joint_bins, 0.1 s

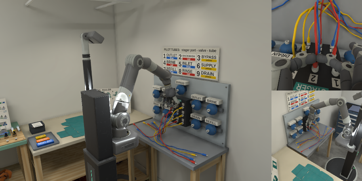R joints -7 19 6 99 -33 64 -88, 624 67 246, 18 -15 -97, 0 99 -15, 0, tips 0 -12 157, 30 95 176, 0 7 159, -30 95 176. Torso joints 722. Base. Camera -611 -1155 810, 56 80 -23, 81 -58 -4

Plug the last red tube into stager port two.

128 129 128 127 128 128 128 1 128 128 128 128 128 128 128 128 128 128 128 128 128 128 128 128
